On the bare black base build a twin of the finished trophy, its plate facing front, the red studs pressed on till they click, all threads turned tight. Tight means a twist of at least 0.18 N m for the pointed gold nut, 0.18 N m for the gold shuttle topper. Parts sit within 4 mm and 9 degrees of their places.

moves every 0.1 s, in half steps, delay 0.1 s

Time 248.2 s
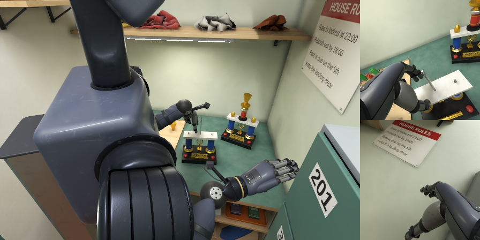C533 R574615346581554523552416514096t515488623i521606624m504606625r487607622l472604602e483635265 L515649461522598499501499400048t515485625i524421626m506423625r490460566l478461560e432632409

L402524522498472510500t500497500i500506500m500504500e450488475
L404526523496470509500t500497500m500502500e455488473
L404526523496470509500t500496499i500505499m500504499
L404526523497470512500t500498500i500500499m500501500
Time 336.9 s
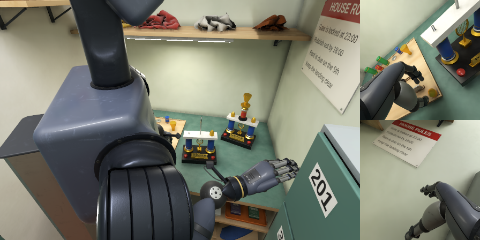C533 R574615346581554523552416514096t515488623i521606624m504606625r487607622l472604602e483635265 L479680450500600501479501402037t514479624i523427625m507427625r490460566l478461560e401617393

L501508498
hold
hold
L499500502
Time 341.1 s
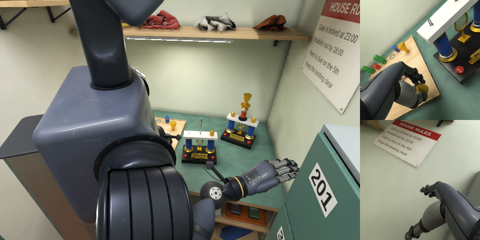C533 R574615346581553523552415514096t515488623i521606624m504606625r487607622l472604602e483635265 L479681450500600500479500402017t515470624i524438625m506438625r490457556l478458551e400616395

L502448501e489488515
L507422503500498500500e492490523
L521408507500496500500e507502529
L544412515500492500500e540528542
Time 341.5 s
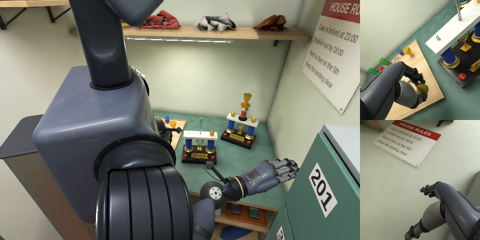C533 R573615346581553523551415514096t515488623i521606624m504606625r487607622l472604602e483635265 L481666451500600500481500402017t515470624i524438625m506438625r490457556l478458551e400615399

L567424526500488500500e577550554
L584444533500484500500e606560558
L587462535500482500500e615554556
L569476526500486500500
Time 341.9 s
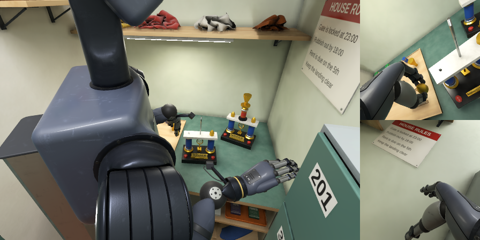C533 R574615346581554523552416514096t515488623i521606624m504606625r487607622l472604602e483635265 L498653457501600501492501400017t515470624i524438625m506438625r490457556l478458551e420626410

L547482517500492500500
L525490509500496500500
L511494505
L504498502501498498500
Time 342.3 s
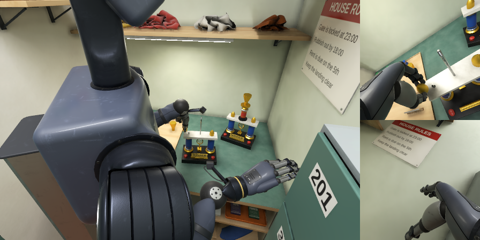C533 R573615346581553523551415514096t515488623i521606624m504606625r487607622l472604602e483635265 L504650460500600500496500400017t515470624i524438625m506438625r490457556l478458551e429629414

L502500501
L500500500500500500500
L500500500
L503500499
L516504498
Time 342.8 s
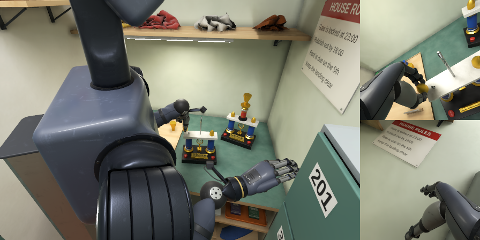C533 R574615346581553523552415514096t515488623i521606624m504606625r487607622l472604602e483635265 L505650460501600501497501400017t515470624i524438625m506438625r490457556l478458551e430629414

L529510500
L526514501
L513516499
L503514499
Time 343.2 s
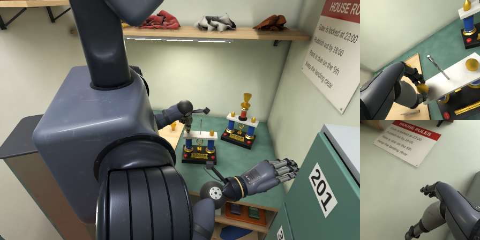C533 R574615346581554523552416514096t515488623i521606624m504606625r487607622l472604602e483635265 L510653460501600501497501400017t515470624i524438625m506438625r490457556l478458551e434631414

L498510499t500478493i498512496
L498506499
hold
hold
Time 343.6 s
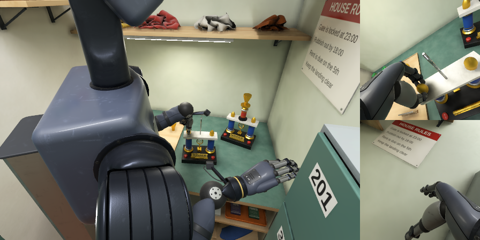C533 R573615346581553523551415514096t515488623i521606624m504606625r487607622l472604602e483635265 L509655460501600501497501400017t514470624i523438625m506438625r490457556l478458551e433631414

hold
hold
hold
hold
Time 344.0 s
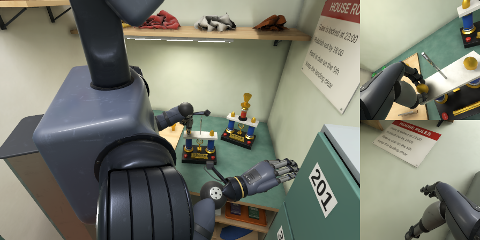C533 R574615346581553523552415514096t515488623i521606624m504606625r487607622l472604602e483635265 L510655460501600501497501400017t514470624i523438625m506438625r490457556l478458551e433631414

Le508508482
Lt503478492e520516461
Le525518450
Le525516454
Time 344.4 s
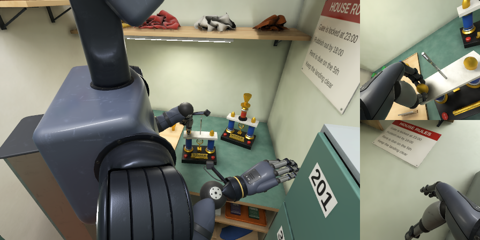C533 R574615346581553523552416514096t515488623i521606624m504606625r487607622l472604602e483635265 L509655460501600500497500400017t514470624i523438625m506438625r490457556l478458551e437633407

hold
hold
hold
L500502500
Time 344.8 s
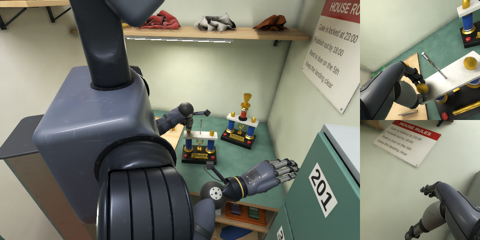C533 R574615346581553523552416514096t515488623i521606624m504606625r487607622l472604602e483635265 L510655460501600501497501400017t514470624i523438625m506438625r490457556l478458551e438634404

L502504501499500502500
L502506501
L500506500499502502500
L500504500500512500500
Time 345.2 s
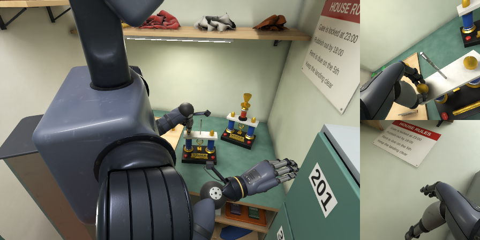C533 R574615346581553523552415514096t515488623i521606624m504606625r487607622l472604602e483635265 L510656460500600500497500400017t514470624i523438625m506438625r490457556l478458551e439634404

L500504500500526500500
L500504500500554500500
L500504500498582499500
L500504500498594499500
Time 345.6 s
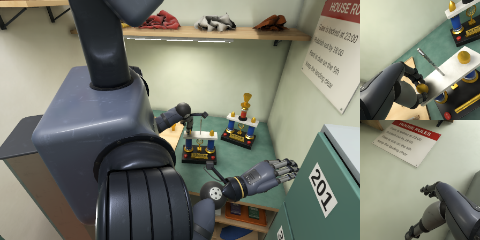C533 R574615346581553523551415514096t515488623i521606624m504606625r487607622l472604602e483635265 L510656460500600501467500405017t515470624i523438625m505439625r490457556l478458551e426629410

L500504500500596500500
L500504500500598500500
L500504500498598499500t501478493m501509496
L498504499498596499500
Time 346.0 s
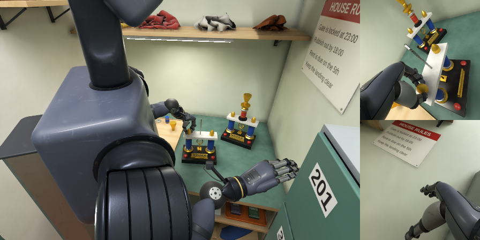C533 R573615346581553523551415514096t515488623i521606624m504606625r487607622l472604602e483635265 L510656460499600501413500451017t515470624i523438625m506439625r490457556l478458551e410611430

L498504499498596499500
L501504498497594501500e516406592
L500504500497592501500
L498502499498594499500e548466554
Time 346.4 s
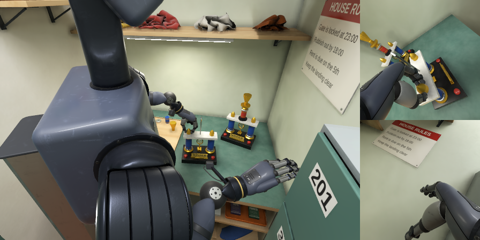C533 R573615346581553523551415514096t515488623i521606624m504606625r487607622l472604602e483635264 L510656460499600500402499518017t515471624i523439625m507439625r490457556l478458551e413591450

L500502500500596500500
L501504498500596500500
L500502500498592499500
L500502500498562499500
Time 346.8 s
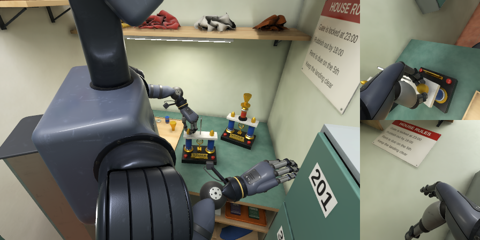C533 R573615346581553523551415514096t515488623i521606624m504606625r487607622l472604602e483635265 L510656460500600501437499578017t515471624i523439625m507439625r490457556l478458551e427589459

L500502500
hold
hold
Lt501481494i499509497m499507497
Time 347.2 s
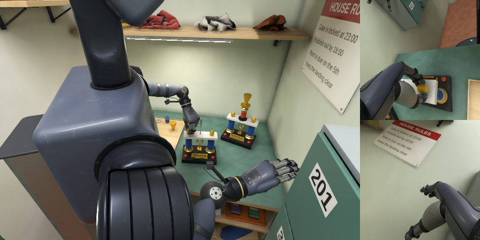C533 R573615346581553523551415514096t515488623i521606624m504606625r487607622l472604602e483635265 L510656460500600500452500588017t515471624i523438625m507439625r490457556l478458551e429589460

Lt501493498i499504499m500503499
L500502500500502500500t500501500i500499500m500499500
Lt500502500i500498500m500498500
Lt500503500i500497500m500497500
Li500497500m500497500
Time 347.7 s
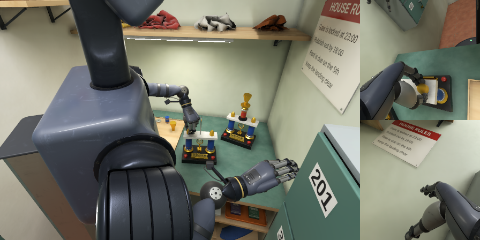C533 R574615346581553523552415514096t515488623i521606624m504606625r487607622l472604602e483635265 L510656460500600500453500588021t515473624i524436625m507437625r490457556l478458551e429589460

hold
Lm500498500r500502504l501502502
Lt500499500i500499500r500501503l500501503
Lm499499500r500502506l501502505
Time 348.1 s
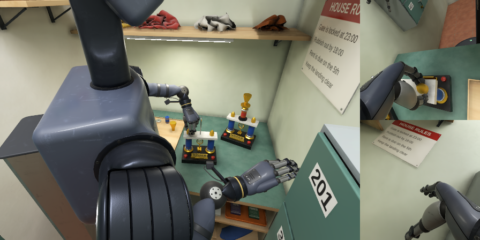C533 R574615346581553523551415514096t515488623i521606624m504606625r487607622l472604602e483635265 L510656460500600500453500588026t515475624i524434625m507434625r490458559l478459553e429590460

Lr500500504l500501503
Lr500500504l501502503
Lr500500502l501501503
Lr500500502
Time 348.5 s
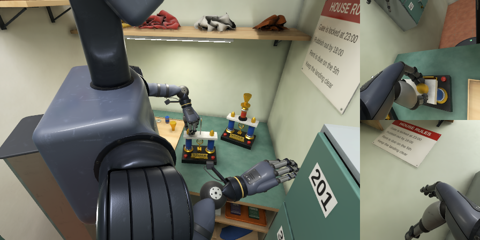C533 R574615346581553523551415514096t515488623i521606624m504606625r487607622l472604602e483635265 L510656460500600500453500588026t515474624i524433625m506433625r490459564l479461557e429590460

L498502499500494500500r500500502l500500502
L498506499500490500500
L500506500500492500500r500501501
L500502500500496500500
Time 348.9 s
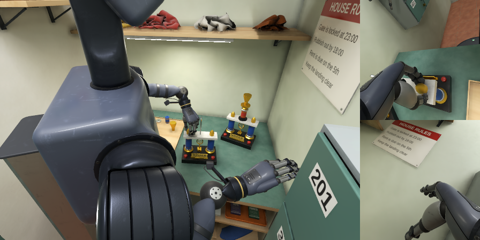C533 R573615346581553523551415514096t515488623i521606624m504606625r487607622l472604602e483635265 L509657460500600500449500586026t515474624i524433625m506433625r490459566l479461559e428590459

hold
hold
L502500501500494500500
L500500500500482500500
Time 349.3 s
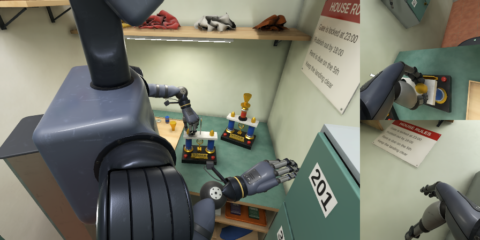C533 R574615346581553523552416514096t515488623i521606624m504606625r487607622l472604602e483635265 L510657460500600500447500585026t515474624i524433625m506433625r490460566l479461559e428590459

L501500498500446500500
L499500497500412500500
L496498498500400500500e428504459
L499498497500400500500e437550430
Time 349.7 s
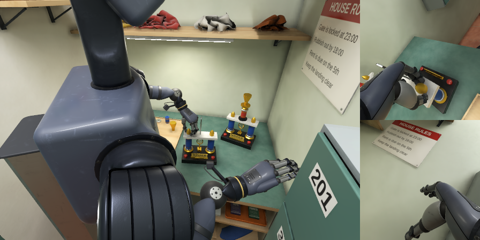C533 R573615346581553523551415514096t515488623i521606624m504606625r487607622l472604602e483635265 L509657460499600500410499544026t515474624i524433625m506433625r490460566l479461559e416589454

L503498499501400498500e453588404
L502500501503400499500e472596396
L502500501502398501500
L503500499500394500500e528610383
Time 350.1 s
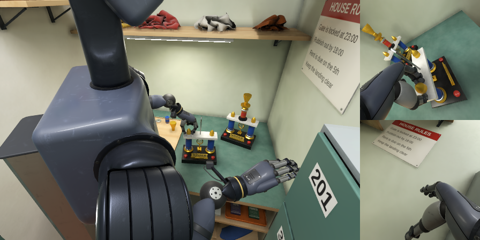C533 R573615346581553523551415514096t515488623i521606624m504606625r487607622l472604602e483635265 L509657460500600500404500471026t515474624i524433625m506433625r490460566l479461559e409608433

L503500499502390501500
L503500499502390501500
L504498500502390501500
L503500499501390503500e616562427
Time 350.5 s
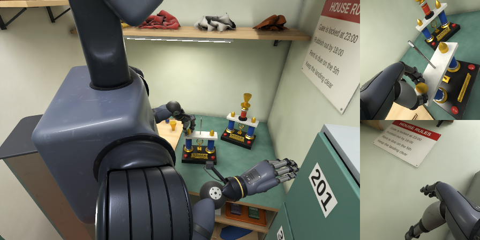C533 R573615346581553523552415514096t515488623i521606624m504606625r487607622l472604602e483635265 L509657460501600500456500410026t515474624i524433625m506433625r490460566l479461559e425629408

L503500497499390502500e609538472
L503500499499392502500e610526488
L503500499501420503500
L503498497501464503500
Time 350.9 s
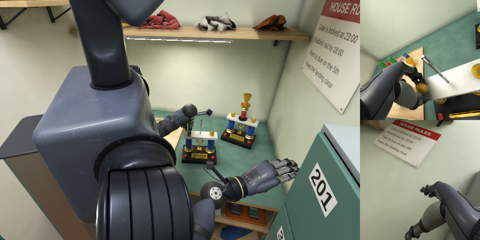C533 R574615346581554523552416514096t515488623i521606624m504606625r487607622l472604602e483635265 L509657460501600500527500404026t515474624i524433625m506433625r490460566l479461559e447636402

hold
L499500497499498502500
hold
Lt500499500m500501500
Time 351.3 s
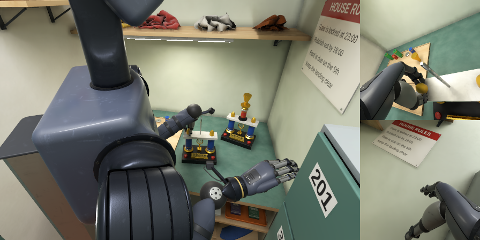C533 R573615346581553523551415514096t515488623i521606624m504606625r487607622l472604602e483635265 L509657460500600500532500405026t515474624i524433625m506433625r490460566l479461559e449636402

L502500501500506500500t500497500i500501500
L502500501500510500500t501487497i499506499m500506498r500500498l500499499
L500498500500524500500t500496499i500502499m500502499r499500500l500499500
L500498500500542500500t501487496i499505498m500506498r500500498l500500499
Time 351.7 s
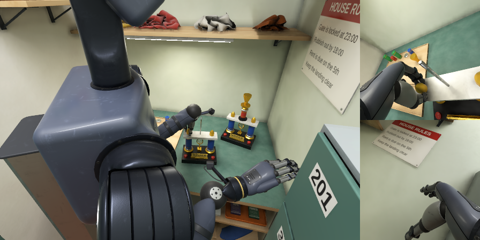C533 R574615346581553523552416514096t515488623i521606624m504606625r487607622l472604602e483635265 L510657460500600500523500403020t515470624i523435625m506435625r490460565l479461559e446636403

L499500502500564500500t502479493i499509497m500509496r500500497l501500497e420480532
L499500502500586500500t502477492i499510498m500511496
L499498502498600499500i499509498r500500497
L499498502498604499500t501477492r500500497l500500498e390430576
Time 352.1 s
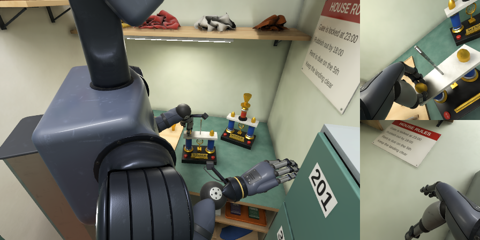C533 R573615346581553523551415514096t515488623i521606624m504606625r487607622l472604602e483635265 L509657460499600500464500407017t516469624i524437625m506437624r490460562l479461556e426629412

L499500502501604498500t500480493i499507498m500509497l500500498
L500500500499604497500t499483494i499506498m500508497r500499497l500499498
L500500500498602499500t499486496i499505499m500506498l500499498
L502500501498600499500t499489497i499504499m500505498r500499498l500499498
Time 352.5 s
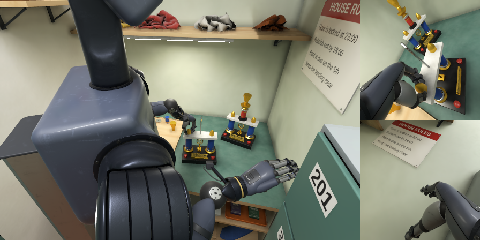C533 R573615346581553523551415514096t515488623i521606624m504606625r487607622l472604602e483635265 L509657460499600500409499459017t516469624i524437625m506436625r490459558l479460553e409607434

L500500500498594499500t499491497i499503499m500505498r500499498l500499498
L500500500498588499500t499491497i499502499m500504498e523396591
L502500501498584499500t500492498i500501500m500504499r499499499l500499499
L502498501498584499500t500490497i500502499m500505498r499499499e548470545
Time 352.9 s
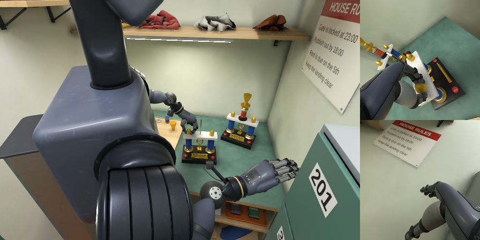C533 R573615346581553523551415514096t515488623i521606624m504606625r487607622l472604602e483635265 L509657460499600500403499525018t515470624i523437625m506436625r490458556l478458551e413585454

L502498501501588498500t500486496i499504499m500506498r500498499
L503500499501594498500t500487496i499504499
L503498499498598499500t500485496i499505499m500507498
L503498499498572499500
